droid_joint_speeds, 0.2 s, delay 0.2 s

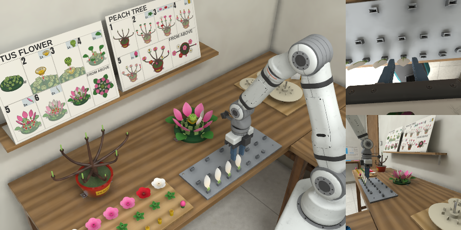R joints 17 21 132 0 30 2, 415 -105 78, -5 2 -100, -31 -95 0, 36. Torso joints 453. Camera 59 990 1188, 40 -67 -63, -86 -52 1

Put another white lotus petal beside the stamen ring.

[0.00, 0.12, 0.01, 0.00, -0.14, 0.03, 0.67, 0.000]
